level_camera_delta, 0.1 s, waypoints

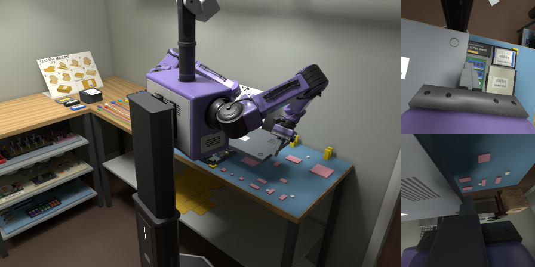R 333 710 1223, -40 84 -36, 71 4 -70, 0. L 79 701 1467, -41 85 -34, -71 -6 70, 0. Base. Camera 840, 0 45 89, 100 -1 0

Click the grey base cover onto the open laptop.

R419510547506502499500 L432509534501499496500 B500500500
